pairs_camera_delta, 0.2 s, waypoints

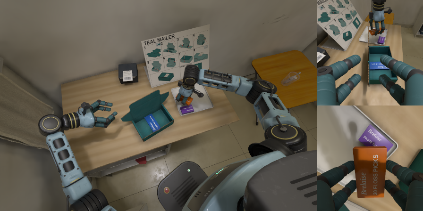R 148 -46 909, 1 42 91, -58 74 -34, 43, tips 18 -29 130, 19 30 130, -19 30 130, -19 -29 131. L -206 27 681, 75 -19 63, 51 77 -37, 30, tips 19 23 131, 19 -23 131, -19 -24 132, -19 23 131. Base. Camera 1701, -1 -43 -90

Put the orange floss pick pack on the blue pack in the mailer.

R: position x=-24 y=+42 z=-24 rotation rx=-0.5 ry=+8.4 rz=+18.2 grip=-15 thumb thumb_x=+0 thumb_y=+7 thumb_z=-1 index index_x=+0 index_y=-13 index_z=-3 middle middle_x=+0 middle_y=-13 middle_z=-3 ring ring_x=+0 ring_y=+12 ring_z=-2 | L: position x=+0 y=+0 z=+0 rotation rx=+0.0 ry=+0.0 rz=+0.0 grip=+1 thumb thumb_x=+0 thumb_y=-1 thumb_z=+0 index index_x=+0 index_y=+0 index_z=+0 middle middle_x=+0 middle_y=+0 middle_z=+0 ring ring_x=+0 ring_y=+0 ring_z=+0 | base forward=+0 left=+0 turn_left=+0.0
